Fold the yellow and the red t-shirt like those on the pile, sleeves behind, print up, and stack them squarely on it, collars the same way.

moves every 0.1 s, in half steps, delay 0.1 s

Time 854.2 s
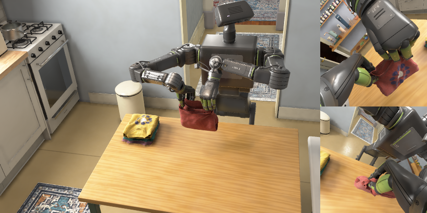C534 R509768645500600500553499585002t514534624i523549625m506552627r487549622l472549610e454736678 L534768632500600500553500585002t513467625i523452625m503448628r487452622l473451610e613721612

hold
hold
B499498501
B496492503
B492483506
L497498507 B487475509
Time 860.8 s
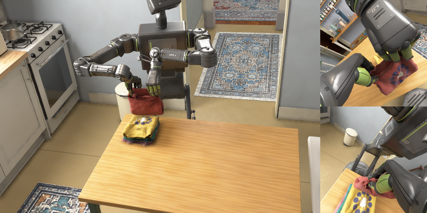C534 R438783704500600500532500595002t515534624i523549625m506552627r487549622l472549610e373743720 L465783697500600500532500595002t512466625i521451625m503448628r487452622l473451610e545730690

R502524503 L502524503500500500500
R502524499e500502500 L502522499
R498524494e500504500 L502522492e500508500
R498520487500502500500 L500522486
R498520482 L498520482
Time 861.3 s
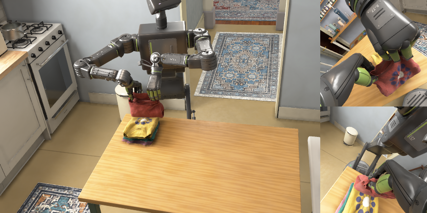C534 R438791703500600500532500595002t515534624i523549625m506552627r487549622l472549610e373746720 L465790696500600500532500595002t512466625i521451625m503448628r487452622l473451610e544734689

R495518479 L496518481
R495516479 L498516479
R497516478498498501500 L497516478
R496514476 L498516475500498500500
R495512472 L496514473
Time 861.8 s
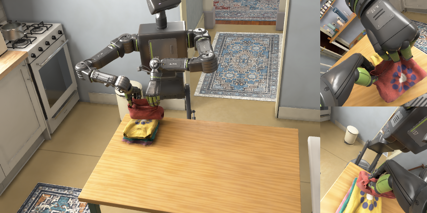C534 R436796696500600500532500595002t515534624i523549625m506552627r487549622l472549610e375749718 L464796688500600500532500595002t512466625i521451625m503448628r487452622l473451610e545738689

R495512472 L498510475
R499506484 L500506486
hold
hold
L502496503
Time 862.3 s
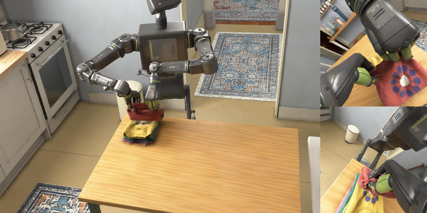C534 R435798692500600500532500595002t515534624i523549625m506552627r487549622l472549610e377749717 L463798685500600500532500595002t512466625i521451625m503448628r487452622l473451610e545739689

hold
hold
hold
R501498502
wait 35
R500496500 L502498499
R498494494 L499496491
R498494487500502500500 L496494483500502500500
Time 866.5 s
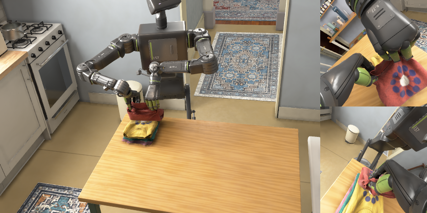C534 R435798692500600500532500595002t515534624i523549625m506552627r487549622l472549610e376749717 L463798684500600500532500595002t512466625i521451625m503448628r487452622l473451610e545739689

R498494482500504500500 L495494479498504501500e504492499
R496496481500504500500 L497496478499504503500e507492500
R497500478 L499502477
R497506478499502503500 L498506475500502500500
R497512478499504503500 L498512475
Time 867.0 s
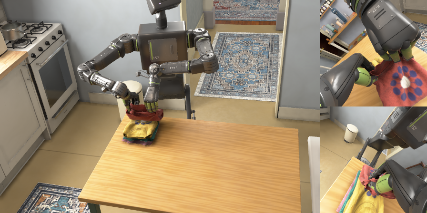C534 R434798686500600500534500594002t515534624i523549625m506552627r487549622l472549610e378749715 L461798678500600500534500594002t512466625i521451625m503448628r487452622l473451610e546738689

R497514478 L497514478500502500500
R499512481 L499512481500502500500
R499512484 L500512483
R499512488 L499512488
R499512491 L499510488
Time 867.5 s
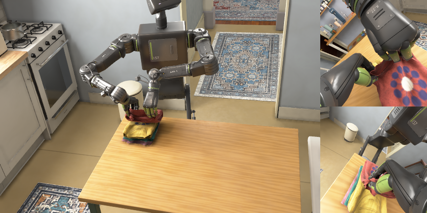C534 R433802680500600500536500593002t515534624i523549625m506552627r487549622l472549610e381751713 L460802672500600500536500593002t512466625i521451625m503448628r487452622l473451610e546740690

R499510491e505498497 L500510490
R500510493 L501510494
L502506499
hold
R501496502
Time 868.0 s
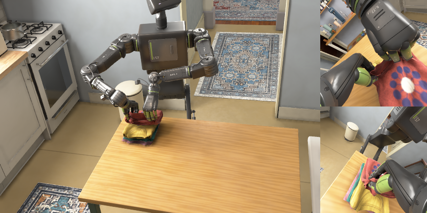C534 R432805678499600500536500593002t515534624i523549625m506552627r487549622l472549610e383751712 L460805669500600500536500593002t512466625i521451625m503448628r487452622l473451610e545742690

hold
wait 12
R497502492 L497502492
R493508486 L493508486
R492510484 L493510483
R493510486 L495510486
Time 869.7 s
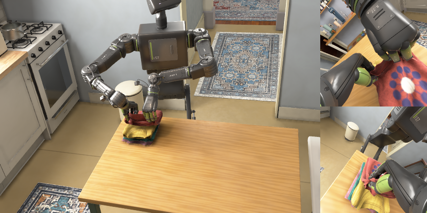C534 R431806676500600500536500593002t515534624i523549625m506552627r487549622l472549610e384751711 L459806668500600500536500593002t512466625i521451625m503448628r487452622l473451610e544743690

R498510489 L496510491
R500510493 L500510493
R500510493 L501510494
R500510493 L501512494e493504500
R499512496500498500500 L499512496500498500500e496504501
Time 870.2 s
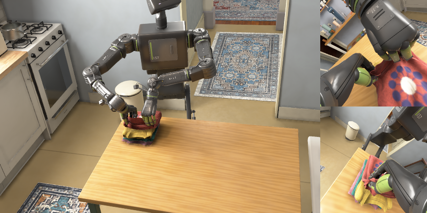C534 R430809672500600500536500593002t515534624i523549625m506552627r487549622l472549610e386753710 L457809664500600500536500593002t512466625i521451625m503448628r487452622l473451610e543745690

R501512497 L501510497e496506501
R502506499 L503508501
L504502502
hold
hold
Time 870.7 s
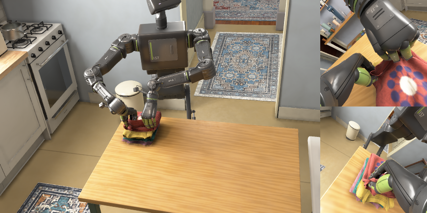C534 R430812671500600500535500594002t515534624i523549625m506552627r487549622l472549610e387754709 L457812663500600500535500594002t512466625i521451625m503448628r487452622l473451610e542746690

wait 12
R501500502t504530488m499489494 L501500502i498517492
R501502502t502520493i498493497m499498497r500506501l498506501 L501502502499500503500t505478492i499507497m501505496r499493501l498494501
R501504502t501497500i499513502m498517501r499517502l497519502 L503504501t503501499i500486502m500483501r499483502l496480502
R500504500t501480500i500529500m500526499r498533501l499530500 L502504499t503521500i500469501m501473498r498469501l497470501
R501504497t501475500i499530499r501524500l502528498 L501502497t502527500i499472500m501478498r501477500l501475499
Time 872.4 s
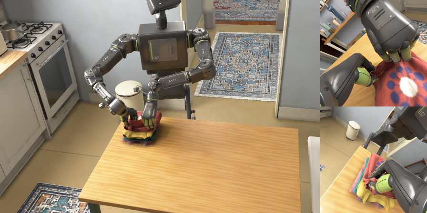C534 R430813671500600500535500594005t514535624i522552626m504557626r487555623l471556611e387754709 L457813663499600500535500594004t513464624i521447626m503443628r486445623l471444611e542747690

R501502497t500479500i499521498r502513498 L501502497t501523500i499482498m501489497r502487498l502486498
R501500497t500491499i499510499m500508499r502506498l502508499 L501500497t500509499i500492498m500493498r502492498l502492498
R501498494t500498500i499503500 L499498496m500495500l501495499
R501496494i500501500 L499498496t500499500m500496500
R499496496m500501500 L499498496
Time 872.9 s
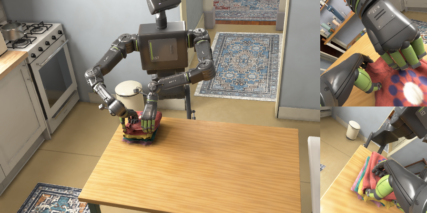C534 R429814670500600500535500594056t515511624i521582625m504581625r488581622l473585609e389755708 L457814661500600500535500594056t515489624i521418625m504419625r488419621l472417609e542748690

R501498497 L499498496
R501498497 L501498497
R499496496 L502498496
R501496494 L501498494
R502498496 L499498496
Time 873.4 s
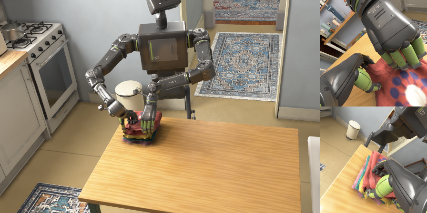C534 R429814668500600500535500594057t515511624i521582625m504582625r488582622l473585609e390755707 L456814660499600500535500594056t515489624i521417625m504418625r488417621l472416609e541748690

R501498497 L501498497
R498498497 L501498497
R499498496 L499496496
R501498494 L499496496
L501498494
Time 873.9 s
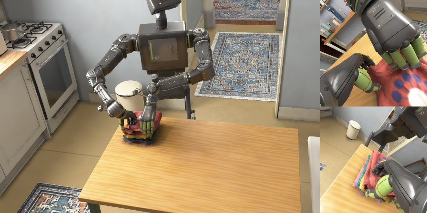C534 R428814666500600500535500594057t515511624i521582625m504582625r488582622l473585609e391755706 L456814658500600500535500594056t515489624i521417625m504418625r488417621l472416609e541748690

R502496499
R502496499 L502498499
R500498500
hold
hold
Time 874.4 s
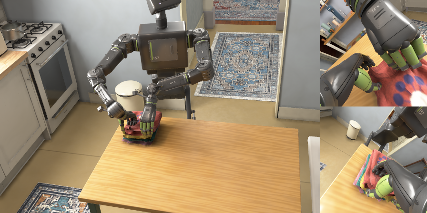C534 R428814665500600500535500594057t515511624i521583625m504582625r488582622l473585609e392754706 L456814657500600500535500594056t515489624i521417625m504418625r488417621l472416609e540748690

hold
R503482501t500488500i500512500m500512500r500512500l500510497 L503482501t500512500i500489500m500489500r500488500l501490498
R502464499 L502464499i500488500m500488500l501489498
R498450497499506498500e493474497 L502450496500504500500r500490500e502468499
R493446497499512498500l500503499 L507446493500512500500i500497500l500497499e512462497
R479450502500520500500t500499500 L521450485500522500500
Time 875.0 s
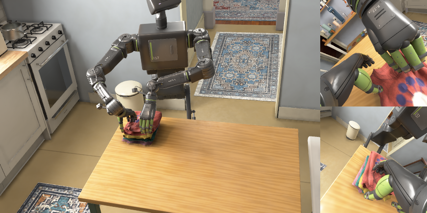C534 R428808664500600500537500593079t515500625i521594625m504594625r488594622l473595607e391751706 L456808656500600500536500593078t515499624i521406625m504407625r488406621l473406607e541744690

R466456506501528502500r500501500 L538456481500528500500
R457462508500532500500 L547462477498530501500
R456474510500530500500e461484531 L548474482499530503500
R460482513500530500500 L546482486499528503500
R467488513500532500500 L541486489498526501500
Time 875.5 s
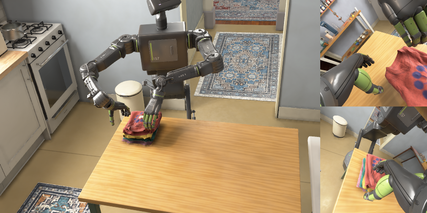C534 R418797665500600500559500581080t515499624i521594625m504594625r487595622l473596606e381747712 L465797651500600500558500581080t515501624i521406625m504406625r488405621l472404607e554738690

R469492514500532500500 L540490492500524500500
R469488514500530500500 L538488491500524500500
R471490515500530500500 L538490491500524500500
R472492516500532500500 L539492493500524500500
R474492518500532500500 L537492494498526501500
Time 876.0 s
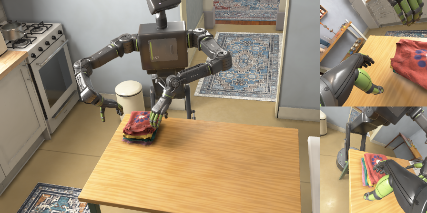C534 R409795668500600500580500560080t515499624i521594625m504594625r487595622l473596606e371746722 L476795647500600500576500565080t515501624i521406625m504406625r488405621l472404607e565737693

R474492518500530500500 L535492495498526501500
R475492520500530500500 L537494497500524500500
R477494520500532500500 L535494498500524500500
R479494519498532501500 L533496499500524500500e513504505
R480496521500530500500e478492542 L532496500500524500500
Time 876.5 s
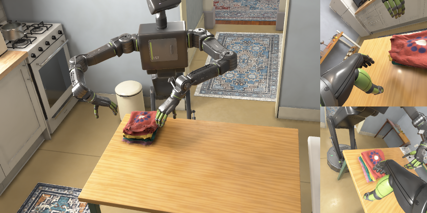C534 R401794673500600500594500533080t515499624i521594625m504594625r487595622l473596606e363746734 L485793646500600500589500545080t515501624i521406625m504406625r488405621l472404607e572740696

R485496520500524500500e482488534 L526496499498520501500
R490496514500516500500 L518498502498514501500
R498498508500508500500 L511500502
hold
hold
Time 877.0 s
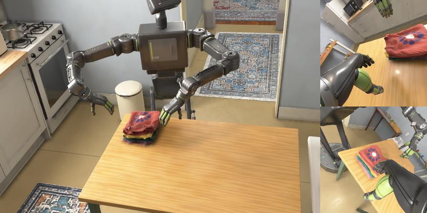C534 R397793677500600500599500514080t515499624i521594625m504594625r487595622l473596606e358744742 L491793645500600500595500531080t515501624i521406625m504406625r488405621l472404607e575741697

R501498502
R506498501500502500500t500498500i500502500m500503500r500502500l500502499
R533500495500504500500
R563504486500506500500i500502500m500502500r500502500
R575506483500506500500 L504498502
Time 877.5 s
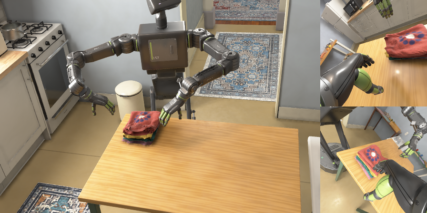C534 R400794676500600500599500513084t515497624i521596625m504596625r487596622l473597606e359744742 L491793645500600500595500531080t515501624i521406625m504406625r488405621l472404607e575741697

R572506482498506501500
R569506484498506501500
R565508485500506500500
R561508487500508500500e519502468
R557508488500508500500
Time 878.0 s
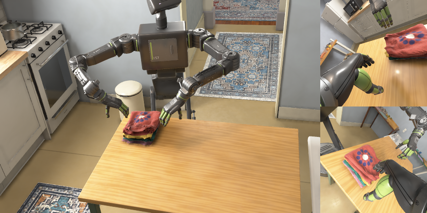C534 R419796671500600500600500507085t515497624i521597625m504597625r487597622l472598605e363747733 L491793645500600500595500531080t515501624i521406625m504406625r488405621l472404607e575741697

R556508486
R555510489499504498500
R554510487
R554510487498504501500
R548512489498504501500
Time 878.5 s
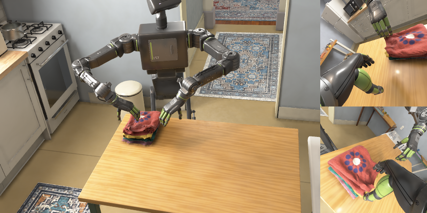C534 R435800666500600501600500502085t515497624i521597625m504597625r487597622l472598605e370749724 L491793645500600500595500531080t515501624i521406625m504406625r488405621l472404607e575741697

R543512492
R534514494500504500500
R525516495500504500500
R515520497e509504492
R512524499499502498500
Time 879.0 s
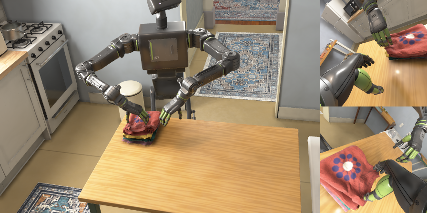C534 R445804664499600500600501498085t515497624i521597625m504597625r487597622l472598605e374751720 L491793645500600500595500531080t515501624i521406625m504406625r488405621l472404607e575741697

R507524500
R503524501500502500500
R502518499500504500500
R502514499500504500500
R500512500498504501500
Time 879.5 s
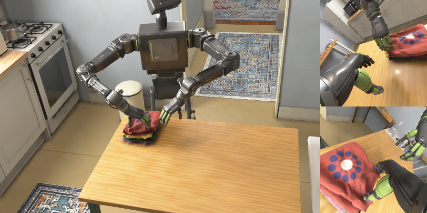C534 R446811663500600500600500496085t515497624i521597625m504597625r487597622l472598605e375753719 L491793645500600500595500531080t515501624i521406625m504406625r488405621l472404607e575741697

R499510498498504501500
R501508497500504500500
R501506497500504500500
R499504498500504500500
R499502498500506500500
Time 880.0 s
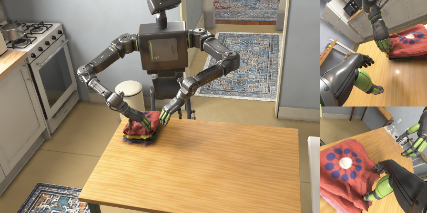C534 R446814662500600500600500492085t515497624i521597625m504597625r487597622l472598605e376755719 L491793645500600500595500531080t515501624i521406625m504406625r488405621l472404607e575741697

R499502496500508500500
R499502496500506500500
R499500496500506500500
R501500497498506501500
R500498500498504501500
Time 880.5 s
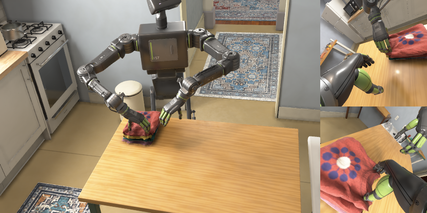C534 R445815660500600501599500486085t515497624i521597625m504597625r487597622l472598605e376755719 L491793645500600500595500531080t515501624i521406625m504406625r488405621l472404607e575741697

hold
hold
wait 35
R500498500500504500500
R501500497500508500500
R499500498500510500500
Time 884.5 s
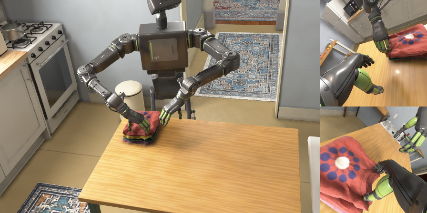C534 R445815660500600500599500483085t515497624i521597625m504597625r487597622l472598605e375755719 L491793645500600500595500531080t515501624i521406625m504406625r488405621l472404607e575741697

R499498498500510500500
R499498498500508500500
R499496498500508500500
R500490500500506500500
R502484499500504500500
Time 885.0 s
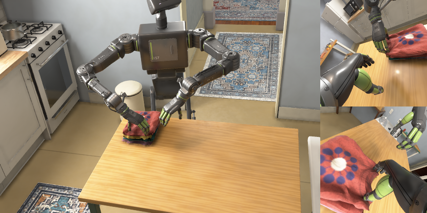C534 R445815659500600500597500475085t515497624i521597625m504597625r487597622l472598605e375755720 L491793645500600500595500531080t515501624i521406625m504406625r488405621l472404607e575741697

R502474499
R500468500498502501500e498480497
R500476500
R501492502500500500500
hold
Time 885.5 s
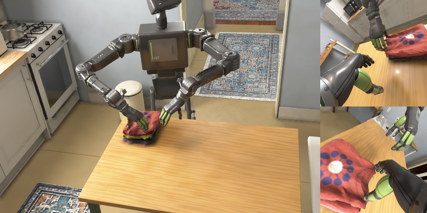C534 R445809658500600500596500472085t515497624i521597625m504597625r487597622l472598605e374751720 L491793645500600500595500531080t515501624i521406625m504406625r488405621l472404607e575741697

hold
R498480504500498500500t500494500i500505500m500506500r500506500l500504498
R493460505t500491498i500509499m500510500r500507500l499507497
R484448508500496500500r500507500
R473446514500492500500t500496499m500504500r500505500
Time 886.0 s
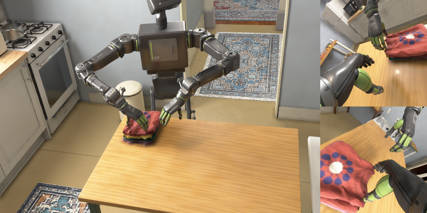C534 R444806658500600500596500473095t515492624i521602625m504602625r487602622l472601604e373750721 L491793645500600500595500531080t515501624i521406625m504406625r488405621l472404607e575741697

R461452517500490500500
R450462522500490500500
R440470526500490500500
R432474532500490500500
R429478534500492500500e472486541
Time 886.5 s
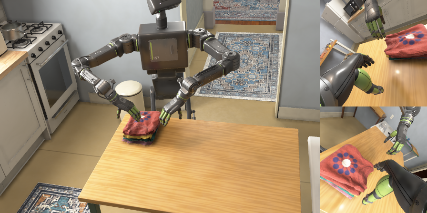C534 R432794663500600500598500482096t515488623i521606624m504606625r487607622l471604602e367746728 L491793645500600500595500531080t515501624i521406625m504406625r488405621l472404607e575741697

R429482534501492502500e475486541
R433482533501492502500e478488539
R438484533502492499500
R439486535502492499500
R440486536501494502500
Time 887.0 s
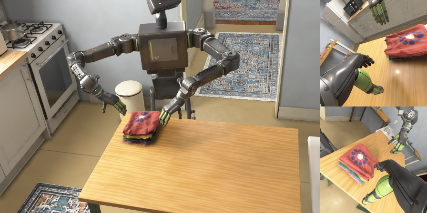C534 R412789672500600500599500490096t515488623i521606624m504606625r487607622l471604602e359743740 L491793645500600500595500531080t515501624i521406625m504406625r488405621l472404607e575741697

R439488539501494502500
R442490539501494502500
R452494533500494500500
R468496524500496500500
R485496513
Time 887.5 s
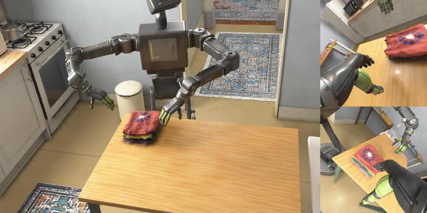C534 R396787681500600500600500496096t515488623i521606624m504606625r487607622l471604602e355741752 L491793645500600500595500531080t515501624i521406625m504406625r488405621l472404607e575741697

hold
hold
hold
hold
hold
hold
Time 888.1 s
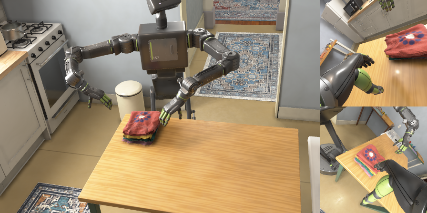C534 R394787683500600500600500496096t515488623i521606624m504606625r487607622l471604602e355741753 L491793645500600500595500531080t515501624i521406625m504406625r488405621l472404607e575741697

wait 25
L513492505t500506500i500494500m500493500r500493500l500495498
L527486508t500512499i500491500m500488500r500491500l500492496
L541480511r500492500
L552474516i500495499r500494500l499495497
L556472515
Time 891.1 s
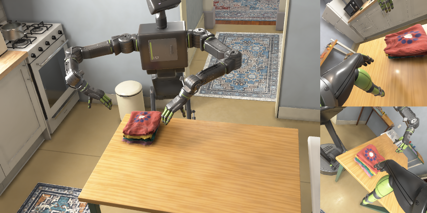C534 R394787683500600500600500496096t515488623i521606624m504606625r487607622l471604602e355741753 L496791647500600500595500531096t515511623i521397625m504395625r488397622l472398603e579740699

L556472515i500498499
L555474516
L553474514
L542478512
L531484510
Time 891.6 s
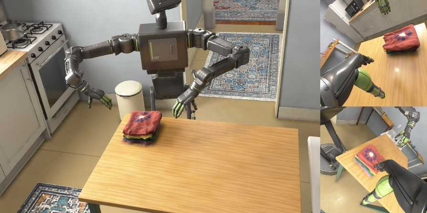C534 R394787683500600500600500496096t515488623i521606624m504606625r487607622l471604602e355741753 L511784650500600500595500532096t515513623i521398625m504394625r487393622l472399604e591738707

L518492505e508492504
L507496503
L501498502
hold
hold
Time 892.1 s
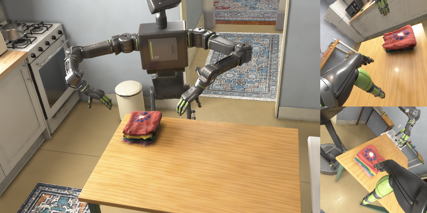C534 R394787683500600500600500496096t515488623i521606624m504606625r487607622l471604602e355741753 L515782651500600500595500531096t515513623i521398625m504394625r487393622l472399604e593737709

hold
hold
hold
hold
hold
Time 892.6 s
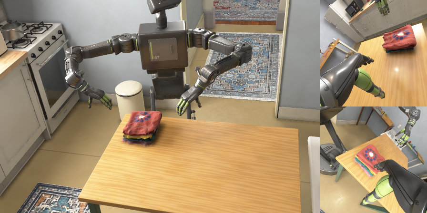C534 R394787683500600500600500496096t515488623i521606624m504606625r487607622l471604602e355741753 L515782651500600500595500531096t515513623i521398625m504394625r487393622l472399604e593737709

hold
hold
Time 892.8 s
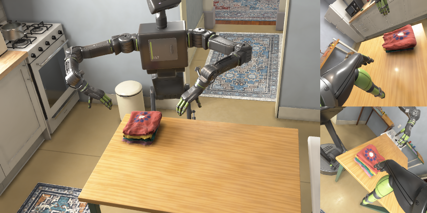C534 R394787683500600500600500496096t515488623i521606624m504606625r487607622l471604602e355741753 L515782651500600500595500531096t515513623i521398625m504394625r487393622l472399604e593737709

hold
hold
hold
hold
hold
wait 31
done
